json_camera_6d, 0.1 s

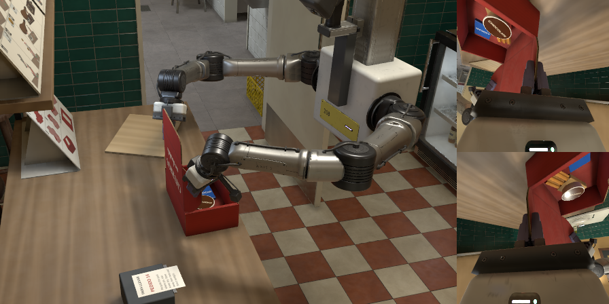R -189 -49 1709, -8 100 3, 99 8 -13, 2. L -90 99 1465, -37 56 74, -68 38 -63, 2. Base. Camera 1022, 2 -86 -51
{"right": {"position": [-0.189, -0.049, 1.709], "rotation": [0.134, -0.016, 0.991, 0.988, 0.082, -0.133], "gripper": 0.002}, "left": {"position": [-0.090, 0.099, 1.465], "rotation": [0.634, 0.735, -0.241, -0.679, 0.380, -0.628], "gripper": 0.002}, "base": [0.000, 0.000, 0.000]}

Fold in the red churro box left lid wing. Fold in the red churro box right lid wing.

{"right": {"position": [-0.176, -0.047, 1.706], "rotation": [0.351, 0.020, 0.936, 0.912, 0.219, -0.347], "gripper": 0.000}, "left": {"position": [-0.082, 0.094, 1.474], "rotation": [0.764, 0.639, -0.083, -0.463, 0.455, -0.761], "gripper": 0.000}, "base": [0.000, 0.000, 0.000]}
